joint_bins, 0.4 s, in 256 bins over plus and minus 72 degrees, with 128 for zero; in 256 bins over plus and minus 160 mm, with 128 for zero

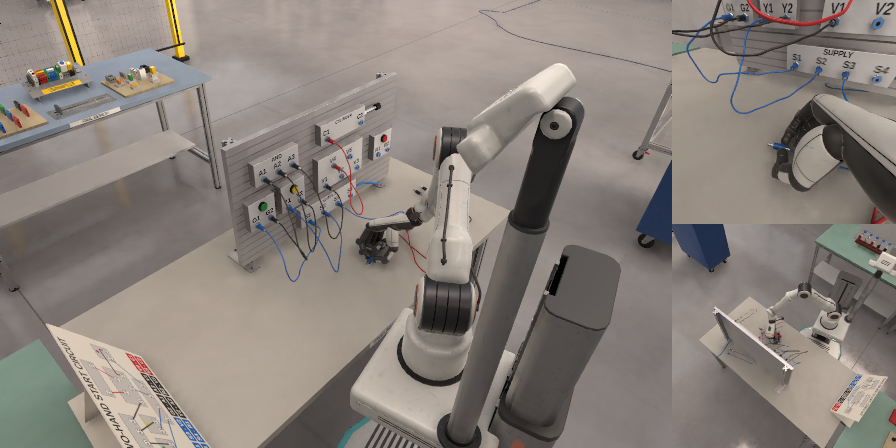R joints 68 47 101 38 71 -116, 403 -345 -1, 4 55 -83, 100 -6 0, 0, tips 25 50 155, 26 80 157, 9 61 105, -14 57 94, -31 55 85. Torso joints 531. Base. Camera -100 718 1093, 40 -67 -63, -85 -52 1

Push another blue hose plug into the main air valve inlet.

128 128 128 128 128 128 1 129 132 125 130 124 125 128 128 125 128 128 125 129 129 125 128 128 128 128
